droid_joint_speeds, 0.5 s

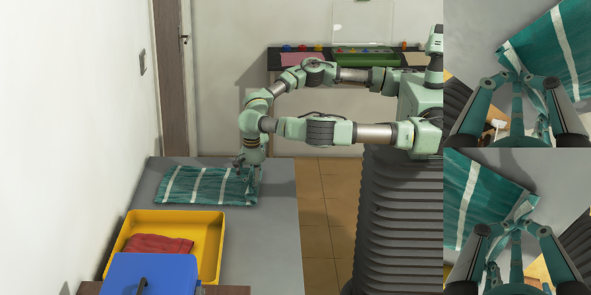R joints 98 10 -113 61 -98 90 24, 615 -76 865, 0 0 -100, -100 7 0, 3, tips 0 -12 145, 7 2 147, -8 3 147. L joints 96 9 -108 56 -104 94 12, 625 73 865, -1 0 -100, 100 -7 -1, 4, tips 0 12 146, 9 -5 147, -7 -4 148. Torso joints 300. Base. Camera 566 1840 1891, 8 -89 -45, -100 -8 -2

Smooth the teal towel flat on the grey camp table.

[-0.10, -0.11, -0.02, -0.31, 0.02, 0.01, -0.19, 0.73, 0.000, 0.000, 0.000, 0.000, 0.000, 0.000, 0.000, 0.000, 0.000, -0.10, -0.14, -0.02, -0.37, 0.03, 0.00, -0.22, 0.75, 0.000, 0.000, 0.000, 0.000, 0.000, 0.000, 0.000, 0.000, 0.000, 0.000, 0.000, 0.000, 0.000]
